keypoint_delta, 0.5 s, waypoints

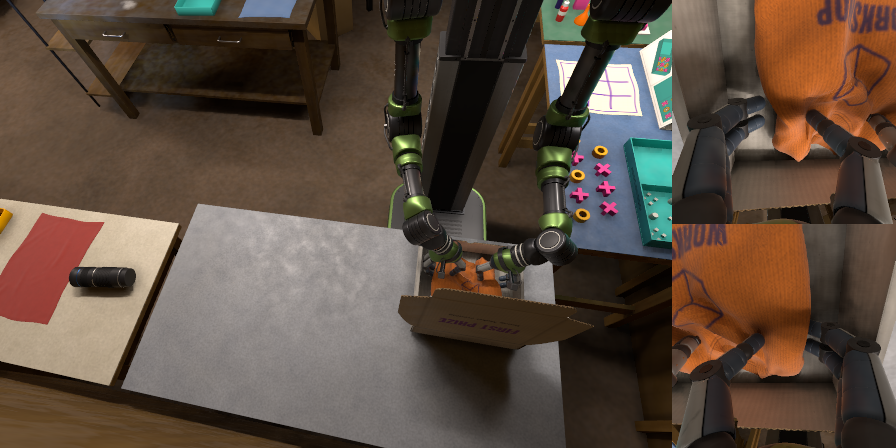R 228 1105 415, 6 99 -12, -98 8 20, 42, tips 0 -30 146, 12 29 147, -12 29 147. L 372 1105 384, -12 99 -8, -98 -10 20, 45, tips 0 33 146, 12 -28 147, -12 -29 147. Base. Camera 1943, -8 88 47, 100 9 0

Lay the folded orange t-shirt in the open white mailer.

R477400519502485450502491450i500500500m500500500 L530399511488488452478491454t500497500i500500500m500500500 B500500500
